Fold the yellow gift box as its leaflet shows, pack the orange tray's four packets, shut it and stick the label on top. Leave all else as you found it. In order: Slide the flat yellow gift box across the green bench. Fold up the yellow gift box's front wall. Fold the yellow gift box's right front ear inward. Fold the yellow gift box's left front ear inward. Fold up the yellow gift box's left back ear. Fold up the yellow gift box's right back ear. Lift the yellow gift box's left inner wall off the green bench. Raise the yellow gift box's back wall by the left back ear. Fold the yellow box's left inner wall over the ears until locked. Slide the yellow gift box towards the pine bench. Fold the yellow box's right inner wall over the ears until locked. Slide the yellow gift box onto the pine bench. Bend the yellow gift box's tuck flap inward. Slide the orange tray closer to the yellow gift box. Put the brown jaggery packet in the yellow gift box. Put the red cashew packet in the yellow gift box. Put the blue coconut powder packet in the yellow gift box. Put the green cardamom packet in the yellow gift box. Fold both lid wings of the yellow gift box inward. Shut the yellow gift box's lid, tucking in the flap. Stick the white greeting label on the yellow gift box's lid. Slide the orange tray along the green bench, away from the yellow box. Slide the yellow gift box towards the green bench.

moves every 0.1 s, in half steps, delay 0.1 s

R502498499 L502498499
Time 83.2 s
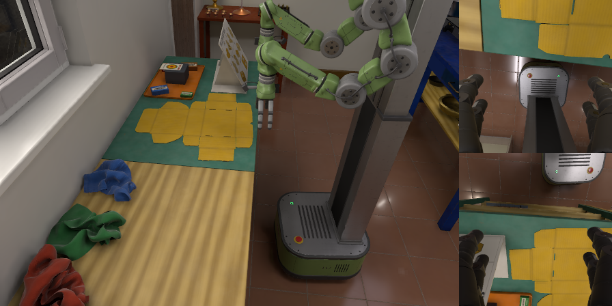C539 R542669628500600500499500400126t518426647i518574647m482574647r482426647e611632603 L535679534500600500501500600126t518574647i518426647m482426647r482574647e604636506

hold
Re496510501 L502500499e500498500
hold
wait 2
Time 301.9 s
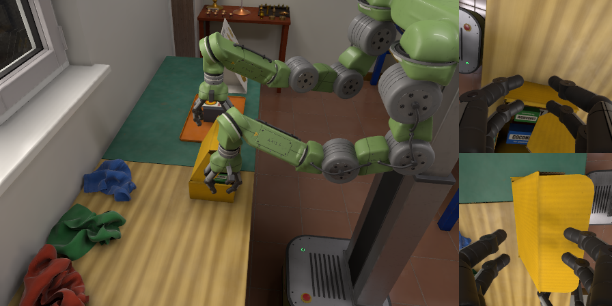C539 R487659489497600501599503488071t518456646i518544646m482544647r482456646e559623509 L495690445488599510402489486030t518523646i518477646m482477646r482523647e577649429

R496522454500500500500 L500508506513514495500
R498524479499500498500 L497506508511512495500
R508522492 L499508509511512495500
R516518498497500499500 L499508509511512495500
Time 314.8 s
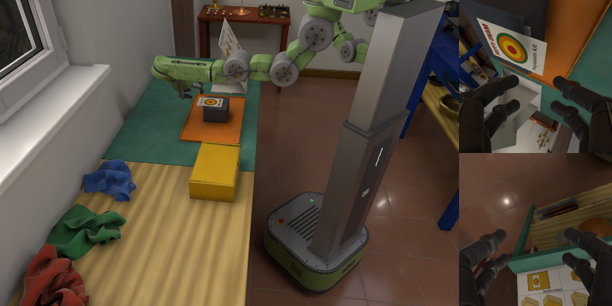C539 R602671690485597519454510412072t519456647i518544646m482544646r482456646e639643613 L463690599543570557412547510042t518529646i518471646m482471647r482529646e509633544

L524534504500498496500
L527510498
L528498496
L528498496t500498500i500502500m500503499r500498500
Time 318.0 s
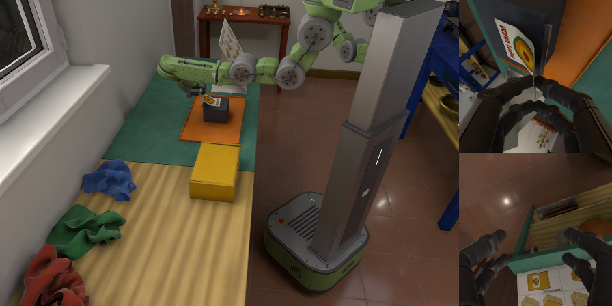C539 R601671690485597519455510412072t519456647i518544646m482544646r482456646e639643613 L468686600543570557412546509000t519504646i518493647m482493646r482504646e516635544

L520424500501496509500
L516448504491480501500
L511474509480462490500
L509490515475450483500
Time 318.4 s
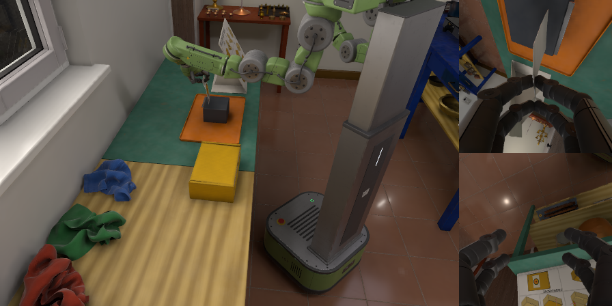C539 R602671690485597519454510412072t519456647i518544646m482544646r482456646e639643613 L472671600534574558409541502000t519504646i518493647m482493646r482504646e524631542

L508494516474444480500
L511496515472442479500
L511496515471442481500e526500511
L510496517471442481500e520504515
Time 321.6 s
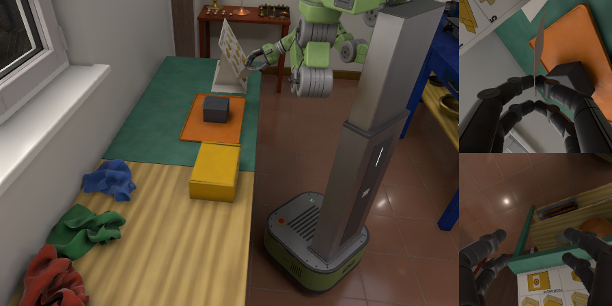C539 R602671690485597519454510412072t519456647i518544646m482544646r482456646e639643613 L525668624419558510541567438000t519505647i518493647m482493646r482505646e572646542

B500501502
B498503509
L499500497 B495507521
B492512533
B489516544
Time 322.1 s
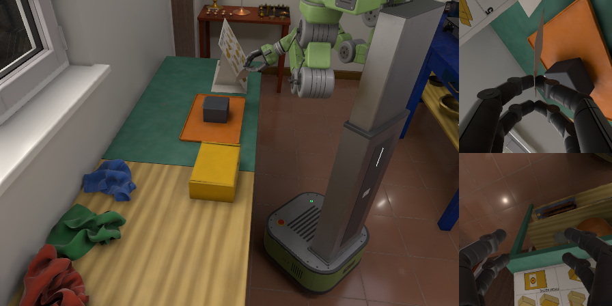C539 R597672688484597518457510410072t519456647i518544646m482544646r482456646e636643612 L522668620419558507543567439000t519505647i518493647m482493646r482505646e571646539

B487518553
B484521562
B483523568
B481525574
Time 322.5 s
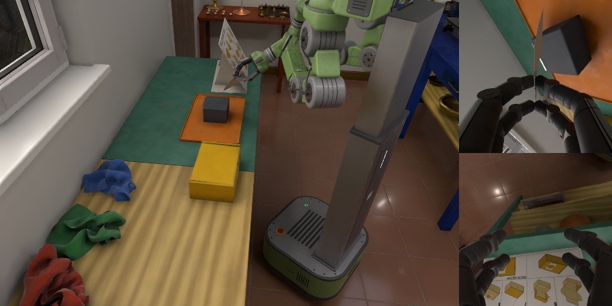C539 R573671673481597516472510405072t519456647i518544646m482544646r482456646e623643604 L509668593419559495552567447000t519505647i518493647m482493646r482505646e570646522

B481525577
B480526579
B480526578
B481526576
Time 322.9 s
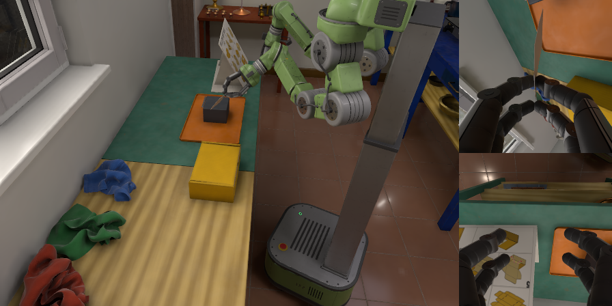C539 R542671645478597511494510401072t519456647i518544646m482544646r482456646e606643589 L498668553422559476563567460000t519505647i518493647m482493646r482505646e574646497

B482524571
B484522565
B485520558
B488517550
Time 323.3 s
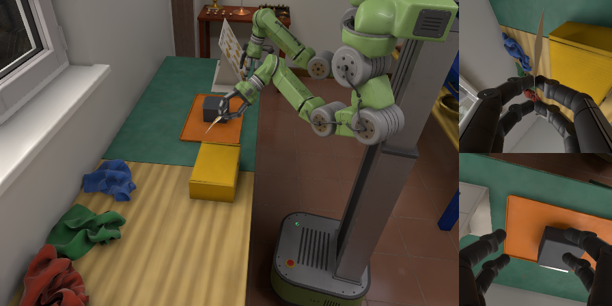C539 R519671612476597507515511402072t519456647i518544646m482544646r482456646e594643572 L496668513429559460570567475000t519505647i518493647m482493646r482505646e582646475

B490513540
B493510529
B496506517
hold
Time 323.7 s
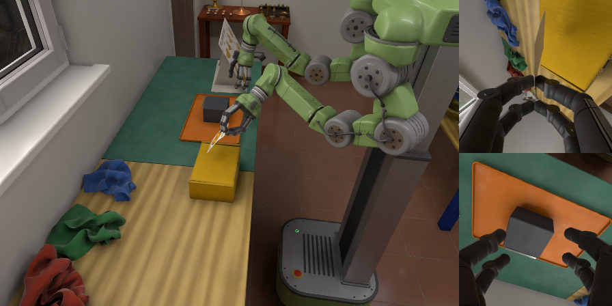C539 R510671591476597504528511404072t519456647i518544646m482544646r482456646e589643561 L499668490435559452572567483000t519505647i518493647m482493646r482505646e589646463

hold
hold
hold
hold
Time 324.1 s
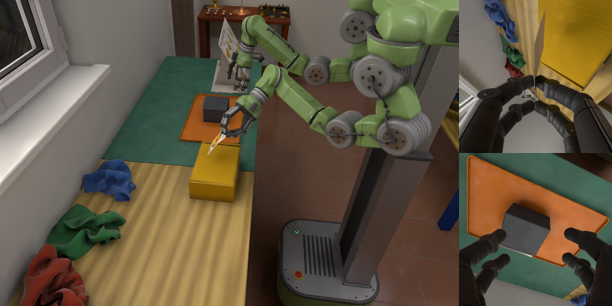C539 R509671590476597503529510405072t519456647i518544646m482544646r482456646e588643560 L499668489435558451573567484000t519505647i518493647m482493646r482505646e590646462

hold
hold
hold
hold
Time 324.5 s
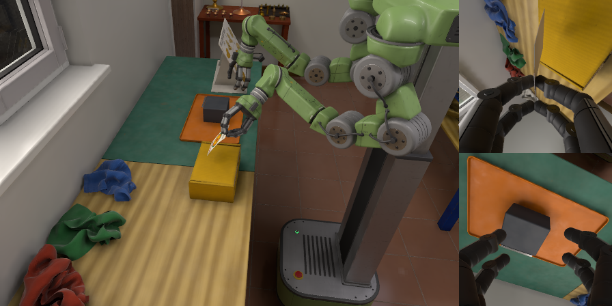C539 R509671590475597503529510405072t519456647i518544646m482544646r482456646e589643560 L499668488435558451573567484000t519505647i518493647m482493646r482505646e590646462

Re500498500 L498518501502500506500i500507497e503516497
L497536499504500509500t500498499i500503498m500502499r500498499
L497544497503500512500t500501500i500499500m500499500r500501500
L495540498503498512500r500501500
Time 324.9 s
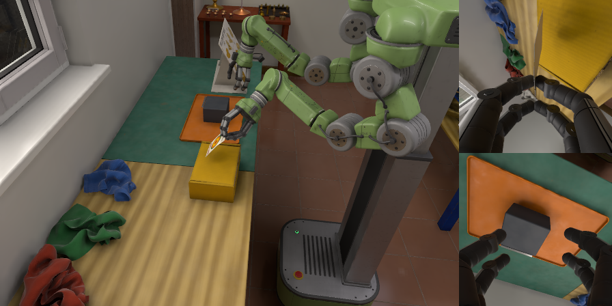C539 R509671590475597503529510405072t519456647i518544646m482544646r482456646e589643560 L499672489434557451570569485000t519505647i518493647m482492646r482505646e591649462

L497534499504500509500t500502500i500499500m500498500r500502500
L500524500503500507500t500503500i500498500m500498500r500502500
L504516498502500506500t500505500i500496500m500496500r500504500
L504514498502500506500t500512500i500491500m500490500r500510500
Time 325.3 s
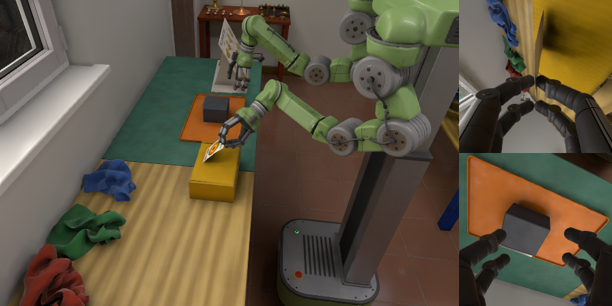C539 R509671590475597503529510405072t519456647i518544646m482544646r482456646e589643560 L498680488430553452565575487000t519507647i518491647m482490646r482507646e592651460

L504512498501500506500t500518499i500487499m500485500r500515500
L504510498500500504500t500524498i500483499m500481500r500518500
L504510498502500504500t500522498i500486500m500486501r500515501
L504512498502500504500t500516498i500491500m500493500
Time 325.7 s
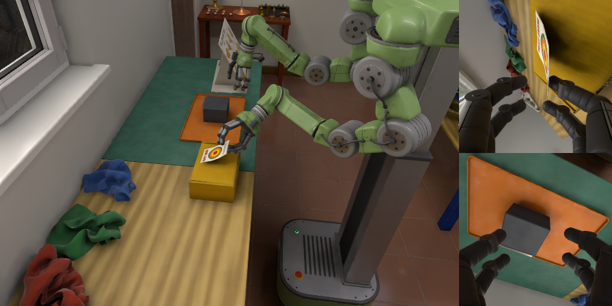C539 R509671590475597503529510405072t519456647i518544646m482544646r482456646e589643560 L498682488428551452563577488031t519526646i518479647m482477646r482521646e593653459

L504512498501500506500t500508499m500498500
L504510498t500502500r500502500
L504512498502500504500t500497501
L504512498t500495502
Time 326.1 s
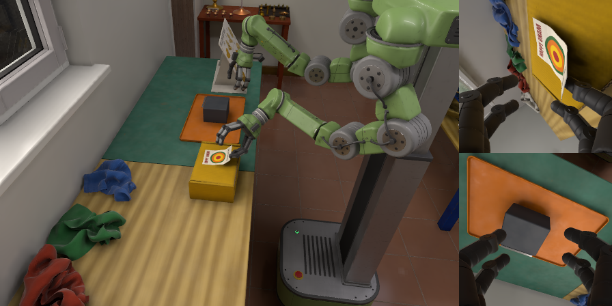C539 R509671590475597503529510405072t519456647i518544646m482544646r482456646e589643560 L498685488426548453560579488055t519541644i518470647m482470646r482530647e594654459

L501512497499500494500t500493502
L497514499497502482500t500493501
L494512501493500468500t500494501
L490508502492500460500t500495501
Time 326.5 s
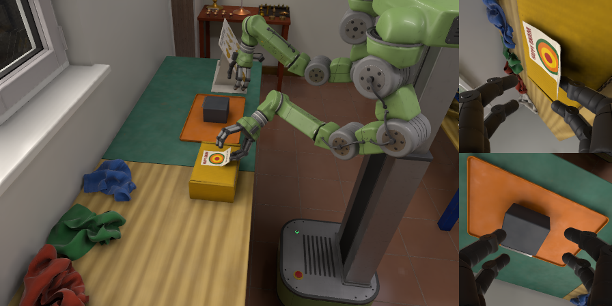C539 R509671590475597503529510405072t519456647i518544646m482544646r482456646e589643560 L498688488429552453564576487048t519534646i518470647m482470646r482530647e593654459

L488504503492500456500t500498500i500504499m500504500r500495499
L487504501492500456500t500496499i500510498m500509499r500490498
L486502502492500456500t500500499i500499500m500499500r500501500
L488504503492500456500
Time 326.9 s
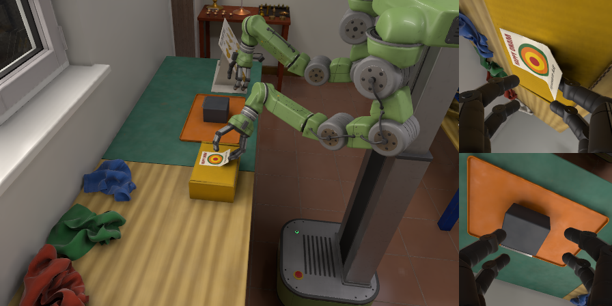C539 R509671590475597503529510405072t519456647i518544646m482544646r482456646e589643560 L496690489448568448584551483040t518529647i518474646m482473646r482526646e584650467

L488504503494500455500m500495501r500506501
L488504503494500455500t500501500
L488506503493498457500
L489508500493498457500
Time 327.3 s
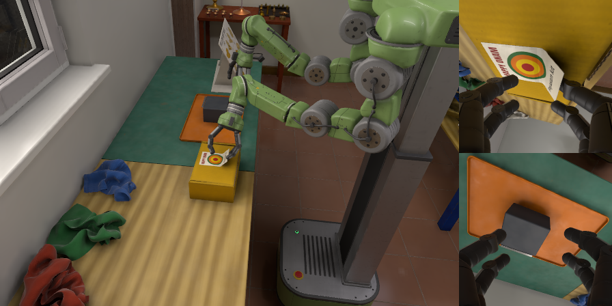C539 R509671590475597503529510405072t519456647i518544646m482544646r482456646e589643560 L494692489473578444596519481043t519530646i518470646m482470647r482530647e570643476

L491510499493500459500
L492510497494500466500t500499500
L495512493497500477500
L499514492498500486500t500503501i500496501m500497500r500504500
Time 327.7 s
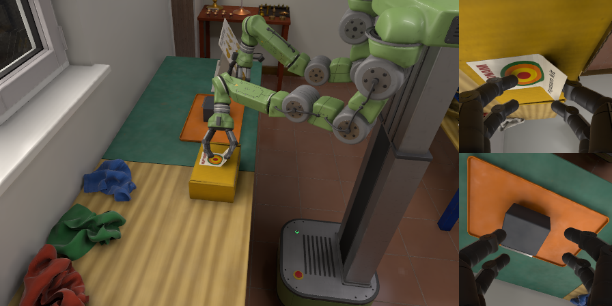C539 R509671590475597503529510405072t519456647i518544646m482544646r482456646e589643560 L492694490497579439598489481044t518531646i518471646m482470647r482530647e556635483

L505514491i500493502m500496500r500505500
L509514490m500497500r500505500
L511514491t500507500i500488502m500495500r500508500
L513514490t500505500i500489503m500498500r500506500
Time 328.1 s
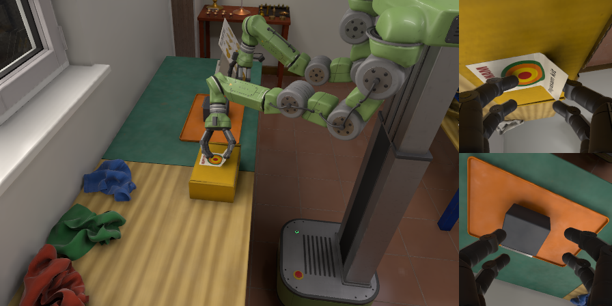C539 R509671590475597503529510405072t519456647i518544646m482544646r482456646e589643560 L491694489501579438597484481045t519532647i518471645m482467647r482532646e553633484

L513514490t499510499i500484502m500494500r500511500
L513512490t499507499i500486503m500499500r500501500
L513512490t500506500i500480502m500494500r500504500
L511514491t500502500i500480502r500501500
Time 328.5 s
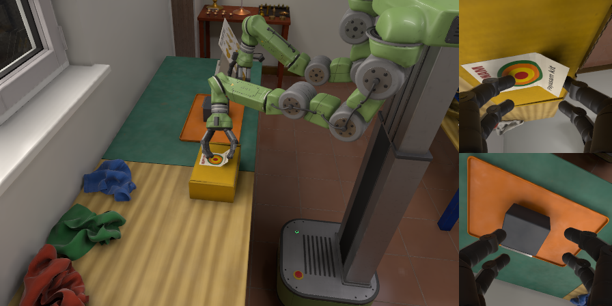C539 R509671590475597503529510405072t519456647i518544646m482544646r482456646e589643560 L493694489500579439597485481059t518540646i518466645m482463647r482541646e555633483

L509514492t500501500i500481502
L509514492i500482502
Li500482502
L505516491
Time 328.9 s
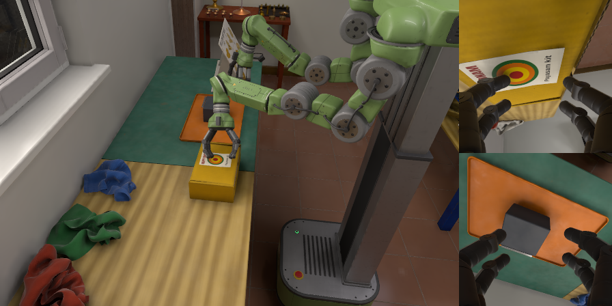C539 R509671590475597503529510405072t519456647i518544646m482544646r482456646e589643560 L494693489500579439597485481066t518542646i518460646m482459647r482541646e556634483

Li500483501
Li500483501
L502514490i500483501
L502498490497500499500
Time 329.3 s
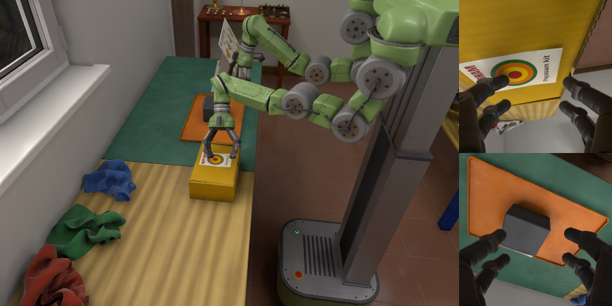C539 R509671590475597503529510405072t519456647i518544646m482544646r482456646e589643560 L494693489500579439597485480067t518542646i518459646m482459647r482541646e556634483

L500482489502498504500i500483501
L491486495526494504500
L488494503552490504500i500505500
L487502506564488503500i500513499
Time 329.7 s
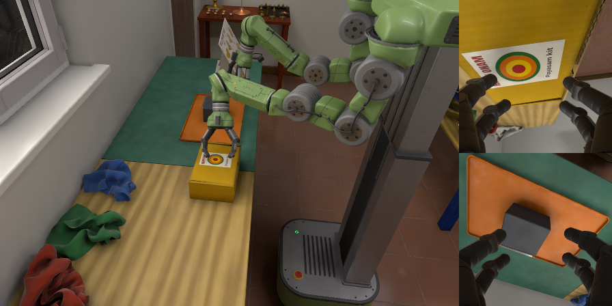C539 R509671590476597503529510405072t519456647i518544646m482544646r482456646e589643560 L493692488500587450598489481083t518542646i518443647m482459647r482541646e558633480

L487504506566488502500i500514499
L486508504558490503500
L488514503546492502500i500504500
L494522501527496502500
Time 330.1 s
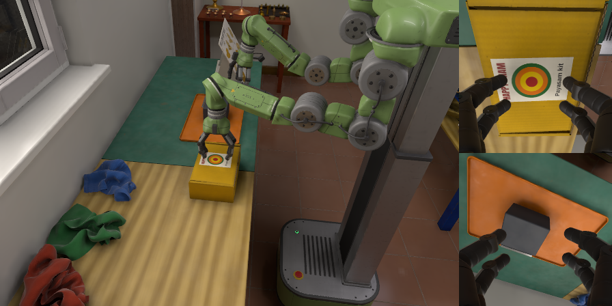C539 R509671590475597503529510405072t519456647i518544646m482544646r482456646e589643560 L490694491500600492599499486069t518542646i518457646m482459647r482541646e561635468

L500528500
L503526501
L503518501
L506518499
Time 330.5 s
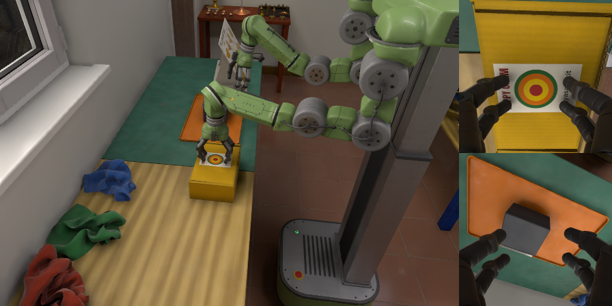C539 R509671590475597503529510405072t519456647i518544646m482544646r482456646e589643560 L489697492499600500599501488067t518542646i518459646m482460646r482541646e562637465

Lm500498500
hold
L504516498m500498501
L504512498t500502500i500496501m500495501r500503500
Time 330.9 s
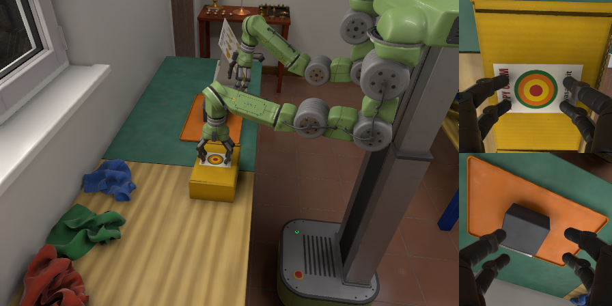C539 R509671590475597503529510405072t519456647i518544646m482544646r482456646e589643560 L489698492498600500599502488067t518542646i518459646m482460646r482542646e562638465

L506488499t500508500i500489501m500487501r500509500
L507462495498504496500t500513500i500481500m500479500r500515500
L504444474497518499500t500514500i500483499m500482499r500514500
Re500498500 L507446449496534502500i500491499m500492499e509500485
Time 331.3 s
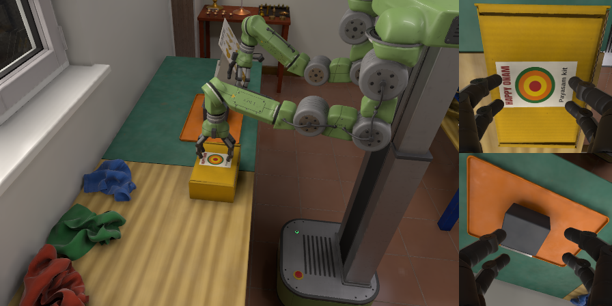C539 R509671590476597503529510405072t519456647i518544646m482544646r482456646e589643560 L489693491499600500599501485089t518552646i518446647m482445647r482552647e562636465

L510454426493550505500i500498500m500499500
L512462412492562506500r500501500
L512464406492566506500
L509466405490566507500
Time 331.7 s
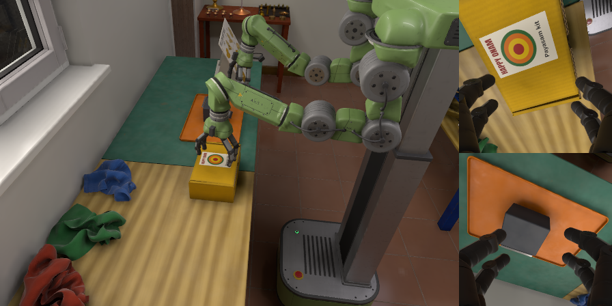C539 R509671590475597503529510405072t519456647i518544646m482544646r482456646e589643560 L491683475494600497585503448101t518558646i518441646m482441646r482558646e567637460

L509466405490568507500m500501500
R504506500500504500500 L509466405490568507500
R525538502495522493500 L511464404490566507500
R548572505491542489500 L512464406490566507500
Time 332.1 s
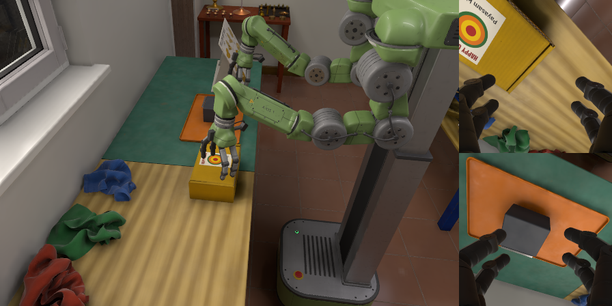C539 R510673590476597503526510404072t519456647i518544646m482544646r482456646e589643560 L492676454487599495549503413101t518558646i518441646m482442646r482558646e572640454

R559590505487550486500 L512466406490566507500
R554592505487548486500 L510466407492566508500
R532588504493532490500 L510466407492566508500
R508580503 L510466407490566507500
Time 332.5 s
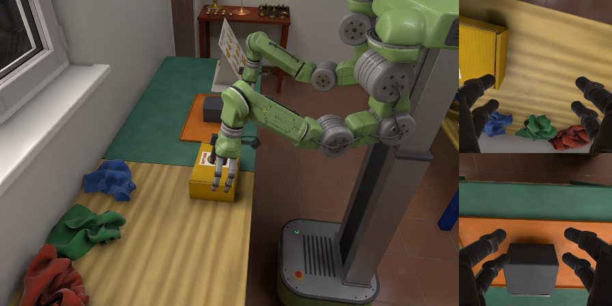C539 R521692591487599501492500400072t519456647i518544646m482544646r482456646e596648558 L494668434479598499502499400101t518558646i518441646m482442646r482558646e575642448

R494576501500502500500 L510466407490566507500
R492570501 L508466412490562507500
R497542499 L507478445493538505500
R500512500 L506492482496514502500
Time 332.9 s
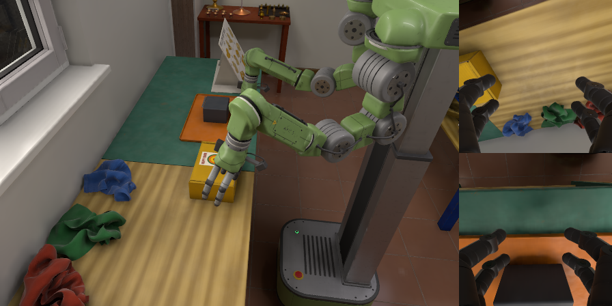C539 R520708591488599501489500401072t519456647i518544646m482544646r482456646e596654557 L495661415475597503457492410101t518558646i518442646m482442646r482558646e572641441

L504498500
hold
hold
hold
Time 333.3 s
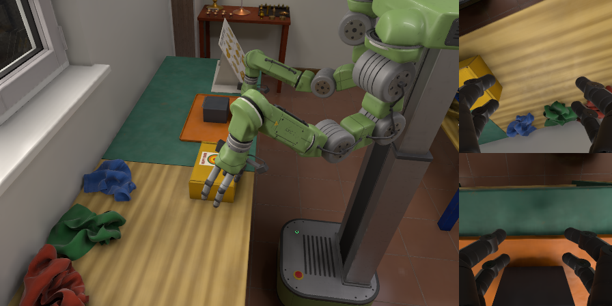C539 R520708591488599501490500401072t519456647i518544646m482544646r482456646e597655557 L496661414474597503455491411101t518558646i518442646m482442646r482558646e572640440

hold
R501498497 L503498501
L503498503
hold
hold
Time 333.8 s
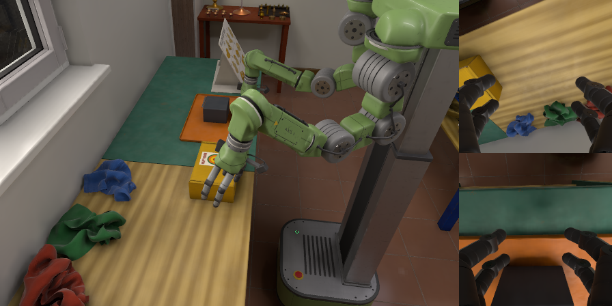C539 R520708591488599501490500401072t519456647i518544646m482544646r482456646e597655557 L496661414475597503455491411101t518558646i518442646m482442646r482558646e572640440

hold
R498514501e500494500
R498530501501500502500
R498538501
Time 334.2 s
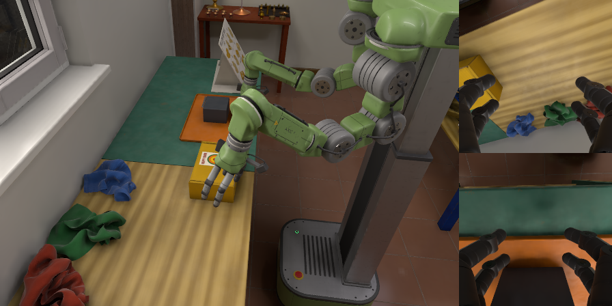C539 R519710591488599501490500401072t519456647i518544646m482544646r482456646e596654557 L496661415475597503455491411101t518558646i518442646m482442646r482558646e572640440

R496536500502500504500
R486522502501500506500
R476508504500500511500
R467500503501500513500
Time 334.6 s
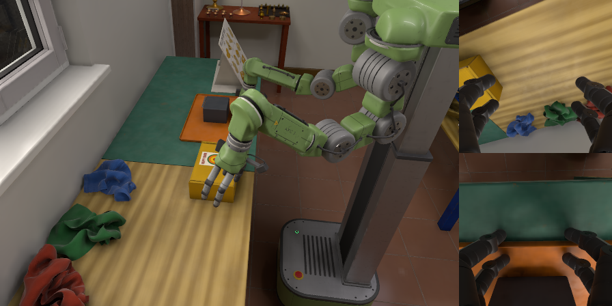C539 R517716591485599502490500401072t519456647i518544646m482544646r482456646e596656557 L496661415475597503455491411101t518558646i518442646m482442646r482558646e572640440

R456498504502500514500i500500501
R440498506502500519500t499500500
R430498508502500521500
R427500507503502523500
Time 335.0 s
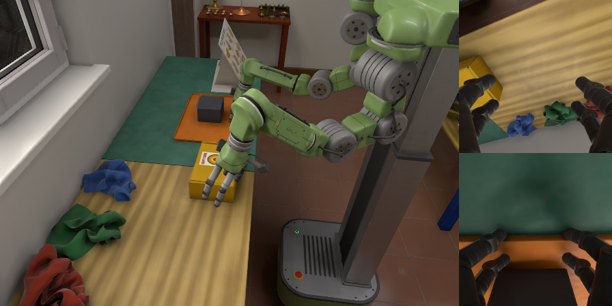C539 R507716592474597502490500401072t519456646i518544646m482544646r482456646e593657559 L496661415474597503455491411101t518558646i518442646m482442646r482558646e572640440

R427500507504502524500
R429500507504500524500t498500500
R430502508504500524500i500499501
R427502507504500524500
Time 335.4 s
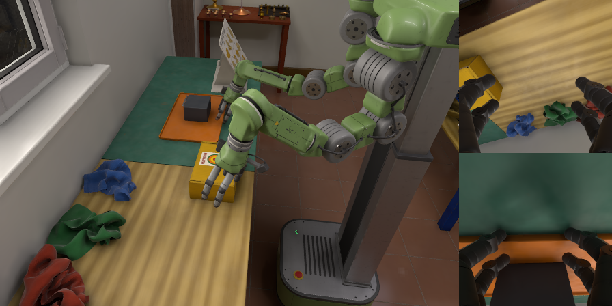C539 R492715594460591504490500401072t519456646i518544646m482544646r482456646e588658560 L496661415474597503455491411101t518558646i518442646m482442646r482558646e572640440

R427502507504500524500
R427502507504500524500
R430502508504500524500
R430502508504502524500
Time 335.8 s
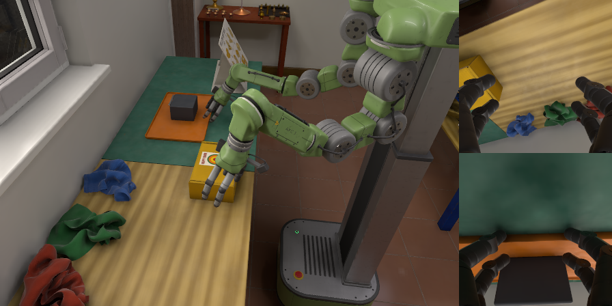C539 R477715595445584505490499401072t518456646i518544646m482544646r482456646e583659562 L496661415474597503455491411101t518558646i518442646m482442646r482558646e572640440

R430502508506502524500
R430502508506500524500i500499501
R431502508505500522500t500501501i500499502
R441502506503502516500
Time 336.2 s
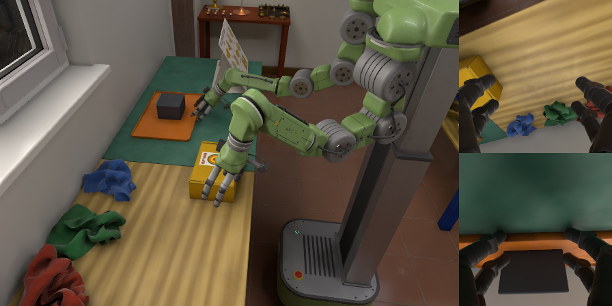C539 R462714597433574506490499401072t518456646i518544646m482544646r482456646e576659564 L496661415474597503455491411101t518558646i518442646m482442646r482558646e572640440

R458502503502502510500
R477504503 L500500500
R492504501
hold
